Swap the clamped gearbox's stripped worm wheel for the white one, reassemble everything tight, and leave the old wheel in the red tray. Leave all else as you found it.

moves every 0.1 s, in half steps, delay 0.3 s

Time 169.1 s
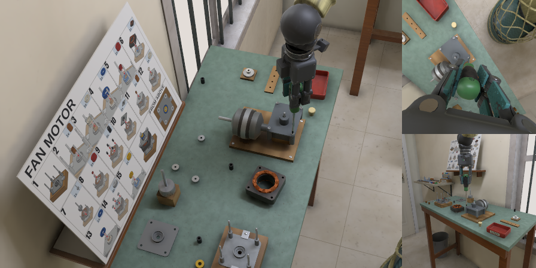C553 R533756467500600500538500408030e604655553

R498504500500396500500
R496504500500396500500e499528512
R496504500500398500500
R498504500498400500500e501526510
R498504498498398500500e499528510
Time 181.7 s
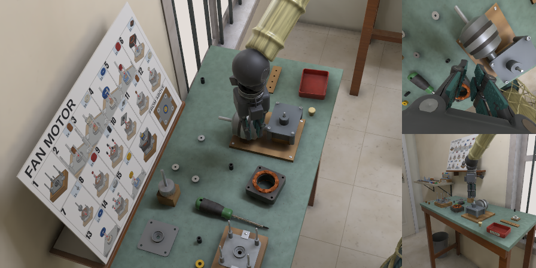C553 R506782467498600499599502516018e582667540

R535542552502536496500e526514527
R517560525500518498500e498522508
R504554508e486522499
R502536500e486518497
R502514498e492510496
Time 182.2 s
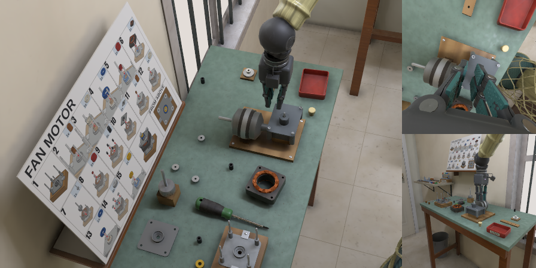C553 R522785489499600499595501468018e600664555

R500504500
hold
hold
R500500498502500500489
hold
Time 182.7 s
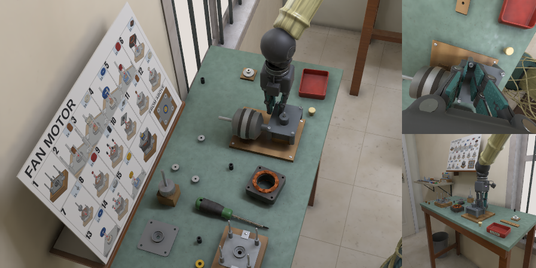C553 R523793490499600499594500466017e598668555

R500498498500500500500
hold
hold
R500500500
hold
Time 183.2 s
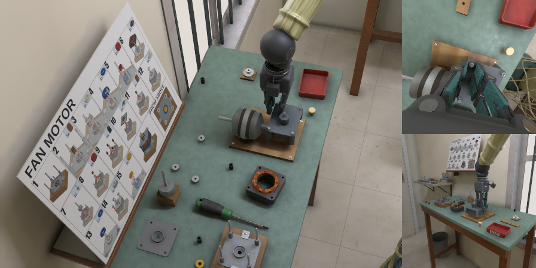C553 R522793490499600500594500466017e598668554

hold
hold
R502500500500500500497
hold
hold
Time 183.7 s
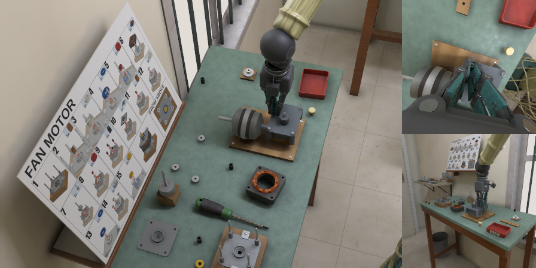C553 R522793490499600500594500466008e598668554

R500498500
R500496500
hold
R502496500
hold
R500496500
R500494498
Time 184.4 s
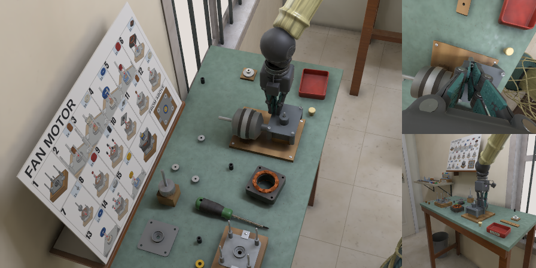C553 R522793490499600500594501466008e598668555

R500492498
R500490498
R500484500
R500466500
R500450504e523480509
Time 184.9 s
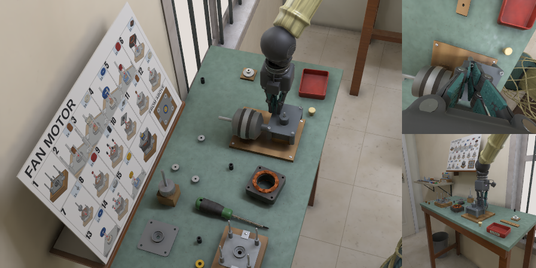C553 R523791490499600500594500466008e598667555

R501458522e529488516
R503480544e531502522
R504510572e538514532
R505532590e540526536
R508542598e538534536
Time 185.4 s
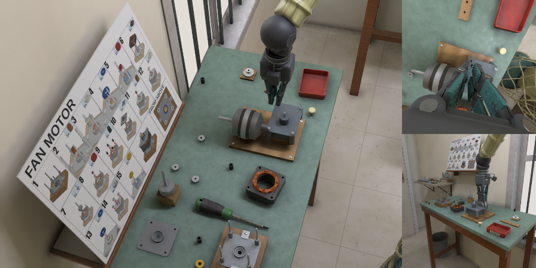C553 R523783492499600500594501466008e603663556

R508542598e538534534
R506542600e538532532
R508544598e534534528
R507544588e525532523
R504544572e517530517
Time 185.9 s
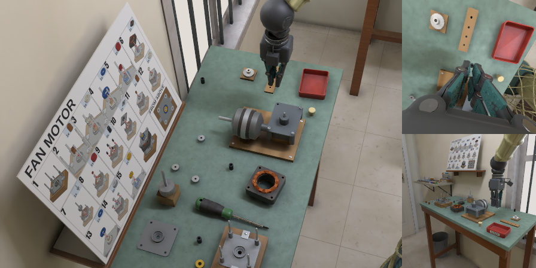C553 R524790515499600499594500466008e614670565

R503540544e502526508
R501532518502502500500e496518502
R500518502
hold
R500498498
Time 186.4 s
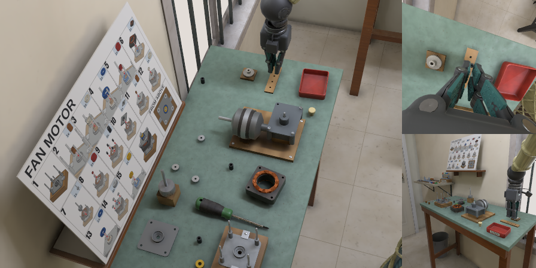C553 R525802537499600499594500466008e620678571

hold
R500500500
R498512502
R498524502
R498522502
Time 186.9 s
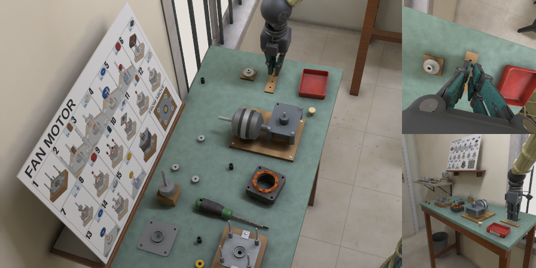C553 R526805537500600500594500465008e619680571

R500514500
R500510500
R500508498
R500506498
hold
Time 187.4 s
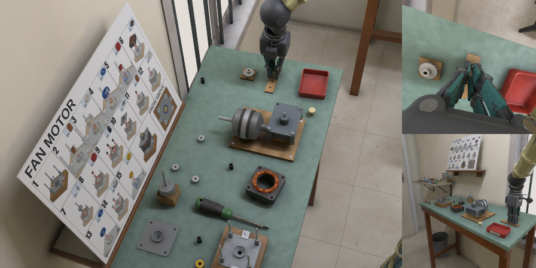C553 R525809538500600500594500465008e617682571

hold
hold
R500498498500500500504
hold
hold
R500500500
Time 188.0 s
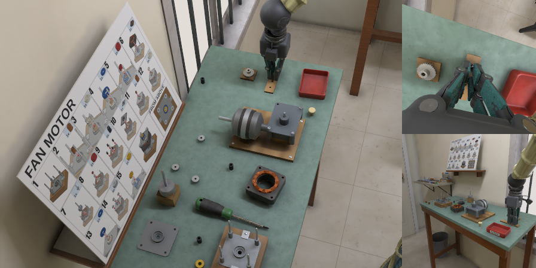C553 R525810538500600500594500465008e617682570

hold
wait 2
R500488498
R500472496500500500506
R505452480e516478503
R512438457e518468501
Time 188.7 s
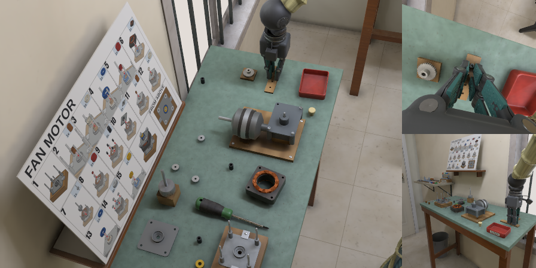C553 R525810538500600500594500465012e617682570

R518438425e506460492
R524448396e491460484
R525454384e481460479
R525454382e474460473
R529458382498498498500e470462470
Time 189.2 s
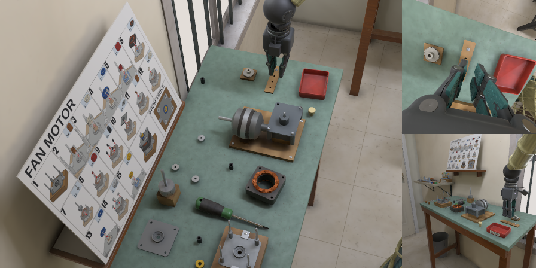C553 R527798529499600500594501465018e619675570

R529464384e464464466
R526472392e462470466
R519486411e462482470
R513516443e465502478
R505542476e471520490
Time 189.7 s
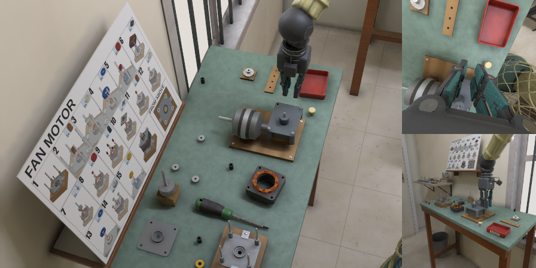C553 R535786497500600500594500466018e612664562

R502544496e482524497
R500530500e488518499
R500514498
R500504498
hold
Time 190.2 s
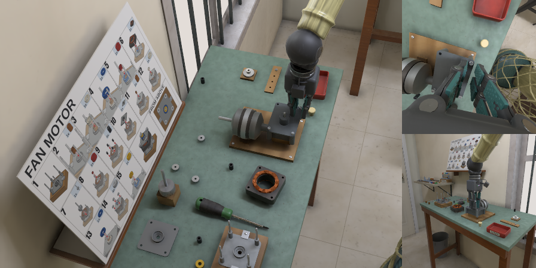C553 R538791484500600500594500466018e604664557

hold
hold
R502500500500500500489
hold
hold
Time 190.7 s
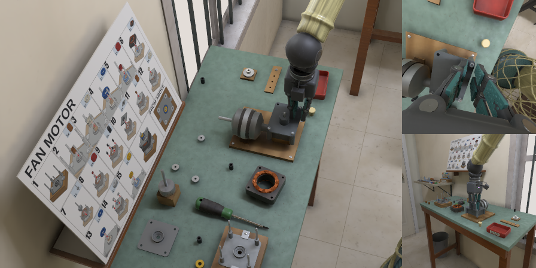C553 R538793484500600499594500466018e603666557

R502500498500500500497
hold
hold
R502496498
R500494500
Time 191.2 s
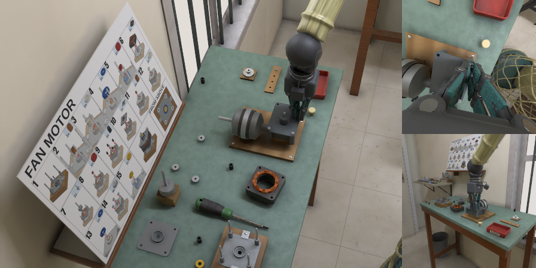C553 R538793484500600499594500466008e603666557

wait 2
R500498498
hold
R500494500
R500490500
R500488500
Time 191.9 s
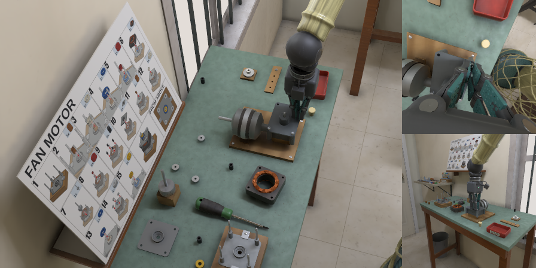C553 R538792484500600499594500466008e603665557

R500484498
R500468500e514486503
R498454504e522480507
R493464520e527488512
R486484543e527502518
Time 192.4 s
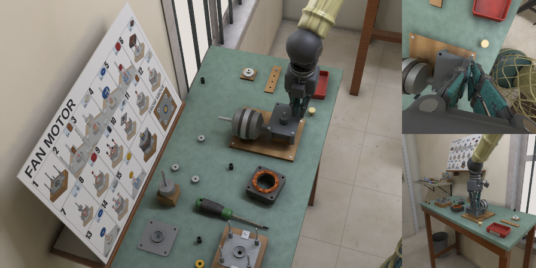C553 R538790484500600499594500466008e604664557

R478508571e530518526
R471522592e530526528
R470534602e528532528
R470538602e521534525
R468542600e515536521
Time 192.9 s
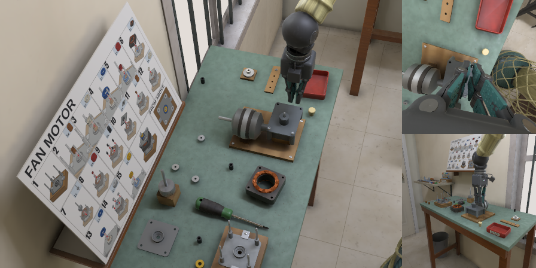C553 R535783494500600499594500466008e611663562

R469548596e509538518
R473548586502502502500e505538514
R476548575
R485542547
R493536518
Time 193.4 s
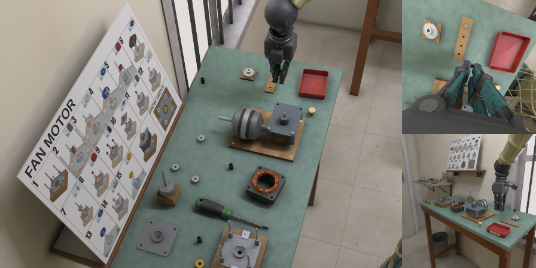C553 R527794521500600499594499466008e617672568

R498520502
hold
hold
hold
R500514498
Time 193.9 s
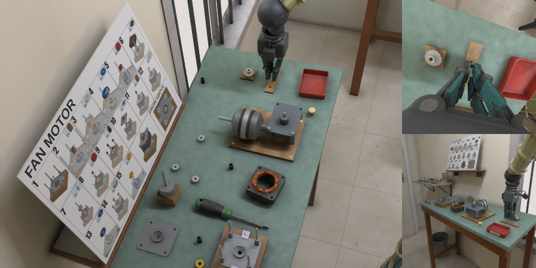C553 R523805533500600499594500465008e615679569

R500526498
R500522498e494514500
R500514498e498512502
R502510498
R500508498
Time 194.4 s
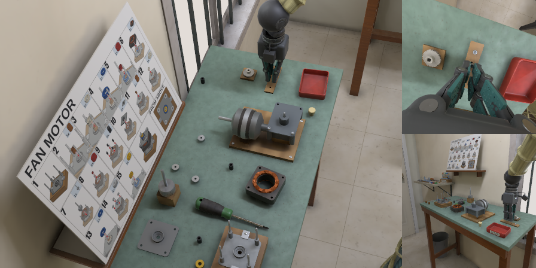C553 R523807532499600499594500465008e614680569

hold
hold
hold
R500500500500500500504
hold
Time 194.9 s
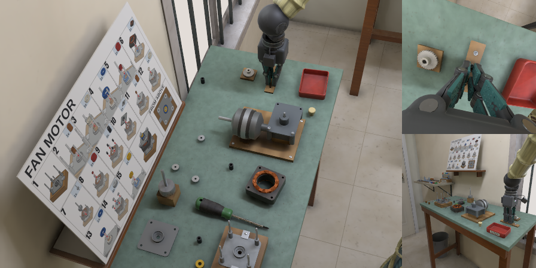C553 R523810532499600500594500465008e613682569

hold
hold
hold
hold
R500486498
R500472496500500500506
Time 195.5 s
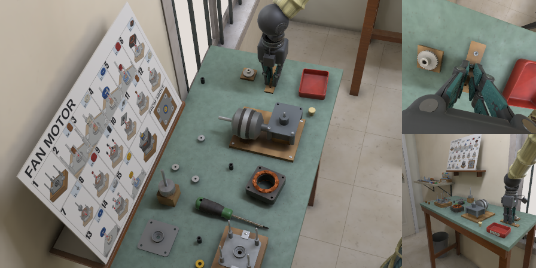C553 R523810532499600499594500465012e613682569

R501452484
R504438468e514468499
R507436440e502468492
R509444413e489460483
R511448403e479460475
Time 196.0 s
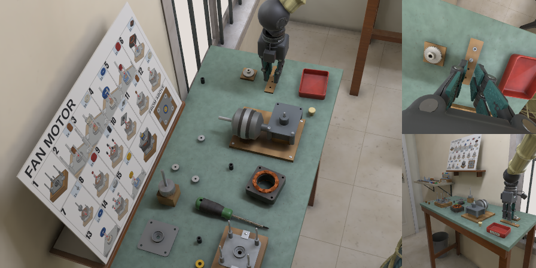C553 R523803530499600499594501465018e615679569

R510448397e474460471
R510450399e472462470
R510454399e468464466
R510462395e462468462
R510470391e456472458
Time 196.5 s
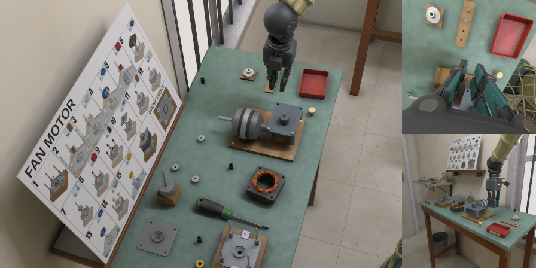C553 R526788506499600500594501465018e612668564

R510482391500498500500e449478453
R510496395e445486451
R509510411
R508524431
R505542452
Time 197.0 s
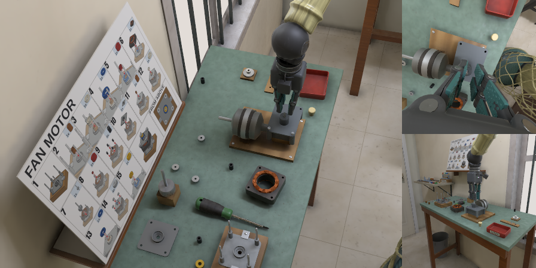C553 R529780477499600500594501466018e600659553

R504556468e463532482
R501550484
R502534496
R502514500
hold
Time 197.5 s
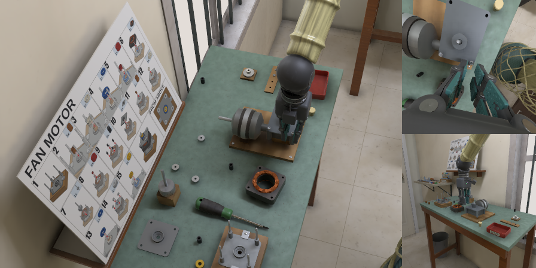C553 R530790462500600500594500466018e587661542

R500500500
hold
hold
hold
R500498500500500500489
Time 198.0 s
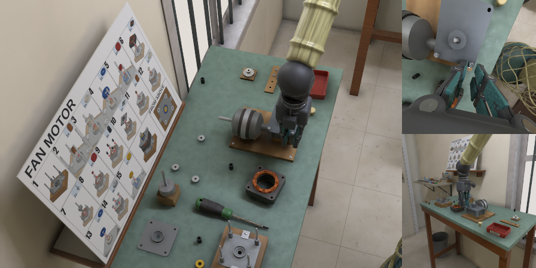C553 R530793462499600500594501466018e585664542

hold
hold
hold
hold
R500500498500500500497
hold
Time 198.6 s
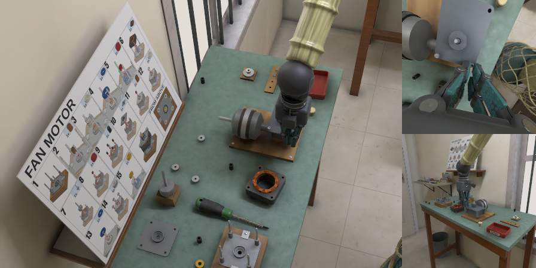C553 R530793463499600500594501466008e585664542

hold
R502498500
R500496500
R500496498
R500496498
hold
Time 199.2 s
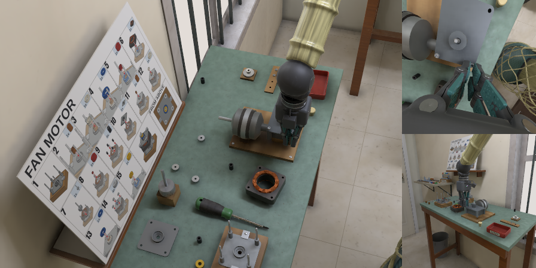C553 R530793463499600500594501466008e585664542

R500498500
R500494500
R500490500
R500488500
R500484500
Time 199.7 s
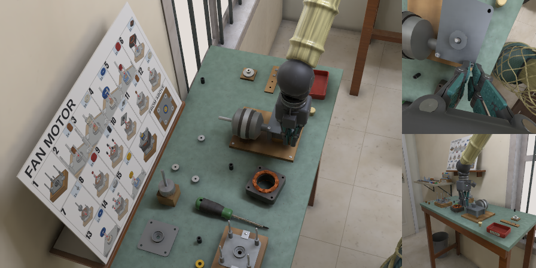C553 R530792463499600500594501466008e585663542

R498464508e521486513
R497442518e535478522
R494444538
R491460559
R487482585500500498500e551504545
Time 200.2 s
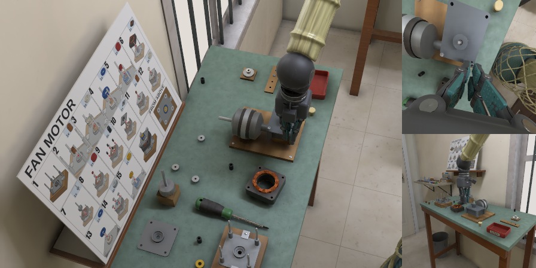C553 R530786464499600500594501466008e588661543

R484498601e553518551
R486514609e551526551
R486524609e545528544
R484534605e536532538
R484544601e528536532
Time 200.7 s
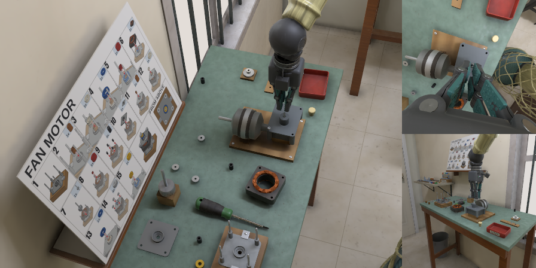C553 R527779485500600499594500466008e602659553

R486554599e522540529
R487560593e515540523
R489562585e509544520
R490562573
R493552544
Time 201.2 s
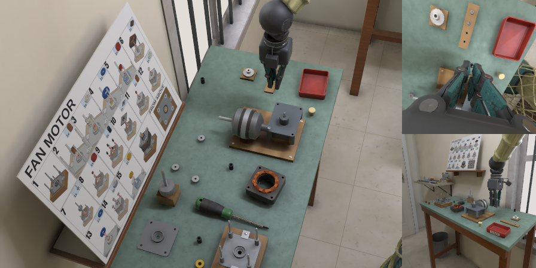C553 R523790513500600499594500466008e611669564

R495538518
R498520502
R500506498
R502500498500502500500
hold
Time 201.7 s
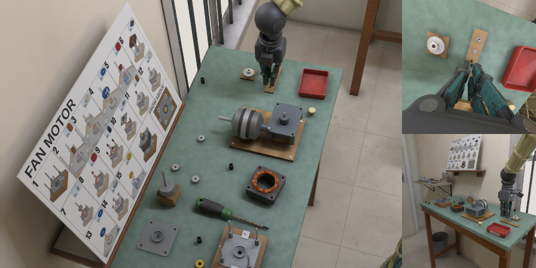C553 R521804527500600499594500466008e612678567

hold
R500512498
R500524498e494516500
R500524498
R500514498
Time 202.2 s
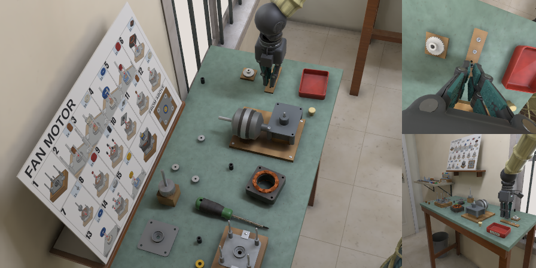C553 R521805527500600499594500465008e611679567

R500508498
R500508498
hold
hold
hold
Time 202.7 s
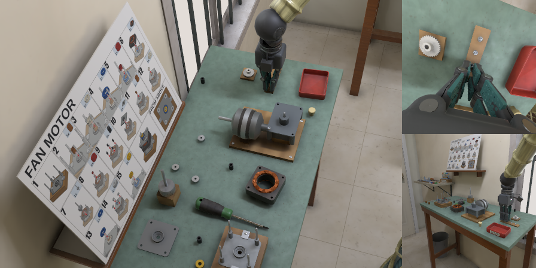C553 R521810526500600499594500465008e610681566

hold
R500500498500500500504
hold
hold
hold
hold
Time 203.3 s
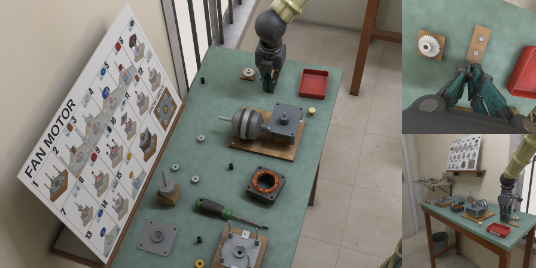C553 R521810526500600499594500465011e609682566

hold
R500486500
R500472496500500500506
R499448480e510474499
R496428460e506464494
R492420430e493452482
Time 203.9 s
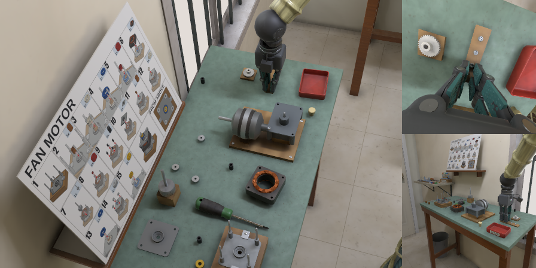C553 R521809526500600499594500465012e609681566

R488426403e474452469
R488432391e462454460
R488440387500498500500e457458456
R487460381e447470451
R487484379e435482442
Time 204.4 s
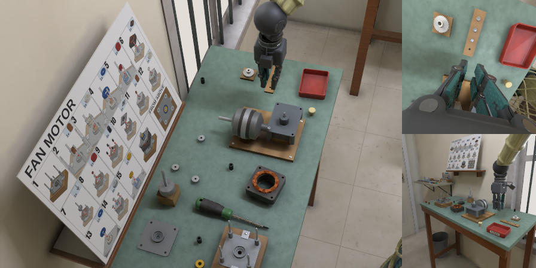C553 R520792512499600499594500465018e608671563

R487500379e430490438
R488508387e432498440
R491526420e445512453
R495544454e458524468
R499546482e475526485
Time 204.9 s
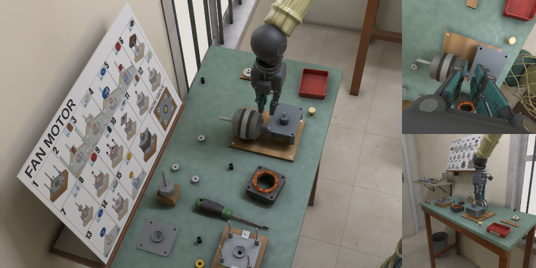C553 R516783480500600500594500466018e593663548

R502534496e488520497
R502514500
R500502500
R500500500
hold
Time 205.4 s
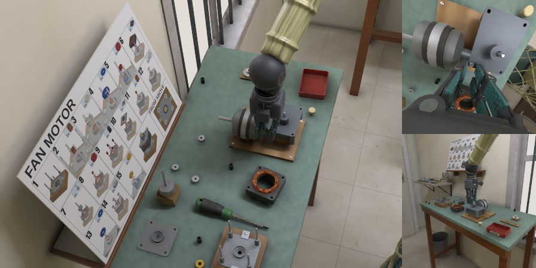C553 R515793468500600499594500466018e583667541

hold
hold
R500498498500500500489
hold
R500500500
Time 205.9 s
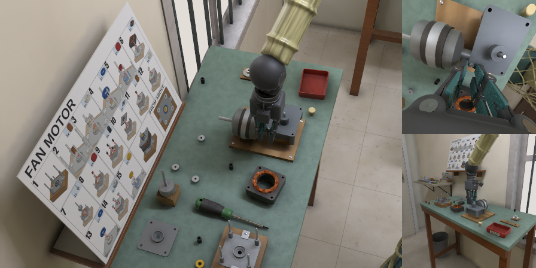C553 R515793468500600499594500466018e582668541

R502500500502500500497
hold
hold
hold
R500496500
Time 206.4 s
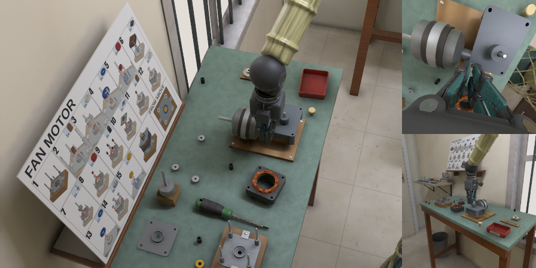C553 R515793468499600500594501466007e582668540

hold
R500496498
hold
R500496500
R500494500
R500490500
